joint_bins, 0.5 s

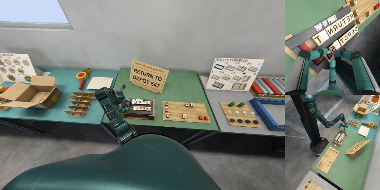R joints -50 24 108 -29 -107 163, 410 214 944, 11 -54 -84, -76 -59 28, 24, tips 0 -24 152, 11 6 148, -21 12 152. Torso joints 668. Base. Camera 101 19 1554, 57 16 -81, 27 -96 0

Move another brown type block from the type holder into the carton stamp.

129 125 131 131 130 128 16 128 128 128 128 128 128 128 128 128 128 128 128 128
